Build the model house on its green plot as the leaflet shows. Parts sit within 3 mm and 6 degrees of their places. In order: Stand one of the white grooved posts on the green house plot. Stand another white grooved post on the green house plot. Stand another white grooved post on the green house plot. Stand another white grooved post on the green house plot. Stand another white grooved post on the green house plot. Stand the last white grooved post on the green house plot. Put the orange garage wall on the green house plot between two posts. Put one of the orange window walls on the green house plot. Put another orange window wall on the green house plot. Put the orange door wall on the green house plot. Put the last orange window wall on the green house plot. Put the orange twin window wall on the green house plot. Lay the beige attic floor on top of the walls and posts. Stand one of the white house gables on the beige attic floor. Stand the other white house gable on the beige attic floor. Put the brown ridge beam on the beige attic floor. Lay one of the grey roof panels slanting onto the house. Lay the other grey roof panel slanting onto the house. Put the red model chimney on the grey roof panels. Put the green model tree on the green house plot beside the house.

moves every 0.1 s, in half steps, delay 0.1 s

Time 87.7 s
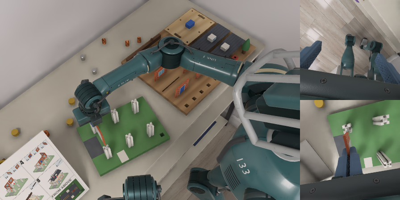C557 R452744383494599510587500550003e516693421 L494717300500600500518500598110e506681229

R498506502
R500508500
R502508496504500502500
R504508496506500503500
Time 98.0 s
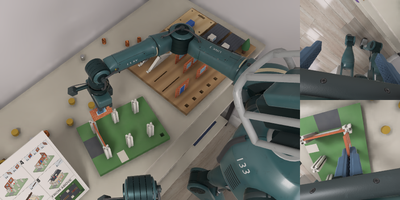C557 R455745397491599493450501587003e525693437 L494717300500600500518500598110e506681229

R504510504495502510500
R504506504495500508500
hold
hold
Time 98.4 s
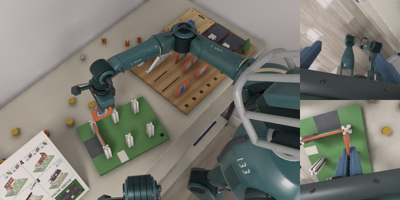C557 R456747397486599491450501587003e528695440 L494716301500600500518500598110e506681229

hold
R500512500e500498500
R502524500
R500538500
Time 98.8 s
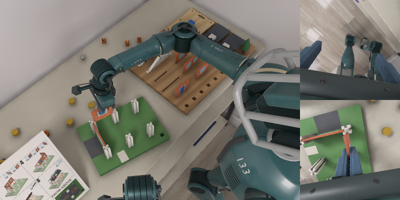C557 R456748397486599491450501587003e528695440 L494716301500600500518500598110e506681229

R502548500
R500554500
R500552500
R500538500
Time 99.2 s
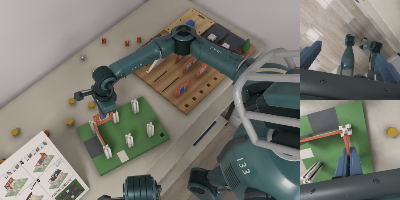C557 R456757397486599491450501587003e528699440 L494717301500600500518500598110e506681229

R500524500
R500512500
R500506500500500500515
hold
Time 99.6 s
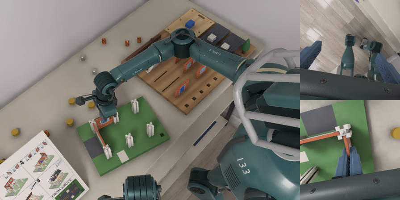C557 R456763397486599490450501587003e528701440 L494717300500600500518500598110e506681229

hold
hold
R500498500
R500484500
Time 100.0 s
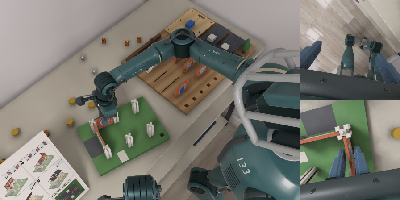C557 R456763397486599490450501587018e528702440 L494717300500600500518500598110e506681229

R502466502
R513442509
R528428518500498500503
R553438534500494500500
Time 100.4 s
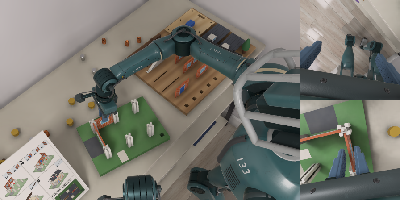C557 R457756398486599490450501587018e529699441 L494717300500600500518500598110e506681229

R574462548500492500500
R587484557500492500500
R591496557500494500500
R593502557500494498500
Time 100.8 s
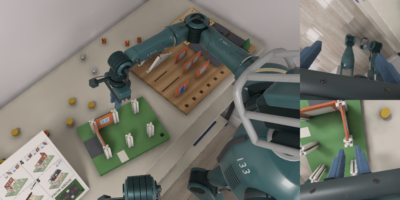C557 R471747407485598490446501584021e542695453 L494717301500600500518500598110e506681229

R593502557500492498500
R593502559500492498500
R593504559500494500500
R591506559500494500500
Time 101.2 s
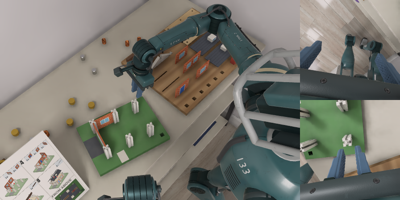C557 R493747420486598489442501581021e568695465 L494717300500600500518500598110e506681229

R591506557500492498500
R591506557500492498500
R593506559500492498500
R593508559500494498500
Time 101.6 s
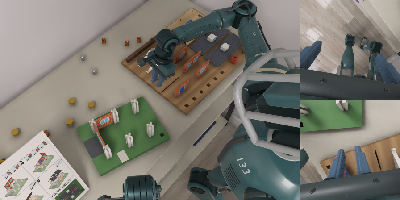C557 R512748432487598489438501578021e591694467 L494717300500600500518500598110e506681229

R591508559500494500500
R591510559500492500500e606494475
R593512559500492498500e602498470
R593512557500494498500e597498462
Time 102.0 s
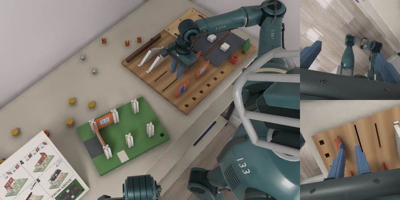C557 R529750443487598488434501575021e609692464 L494717300500600500518500598110e506681229

R591512557500494500500e593494456
R589516555500492500500e579494455
R582518551502492498500e565494459
R559520537
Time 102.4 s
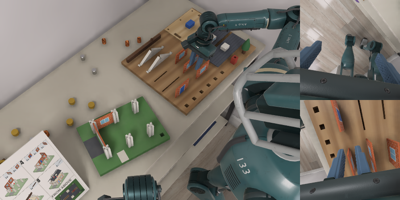C557 R547753455487598487430501572021e628692455 L494716300500600500518500598110e506681229

R536520523
R515512511500498500500
R504506504
hold
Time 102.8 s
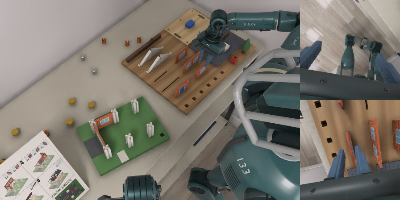C557 R556756461488598487429501570021e635691451 L494717300500600500518500598110e506681229

hold
R500512500
R500526498
R500540498
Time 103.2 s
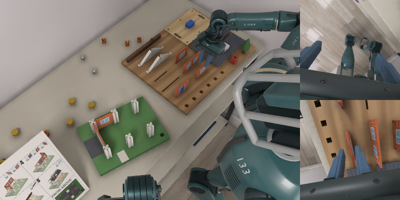C557 R556757461488598487428501570021e634691451 L494717300500600500518500598110e506681229

R500546500
R500534500
R500518500
hold
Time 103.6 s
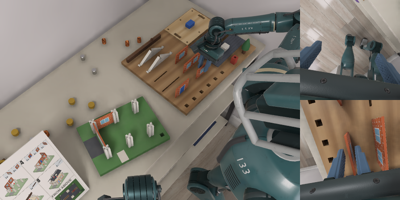C557 R556766460488598487429501570021e633690453 L494717301500600500518500598110e506681229

R500502500
R500500500500500500479
hold
hold
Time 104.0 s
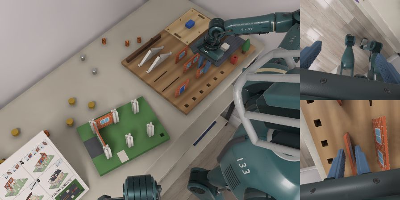C557 R556766460488598487429501570021e632690453 L494717301500600500518500598110e506681229

hold
hold
hold
R500498500
R500484500
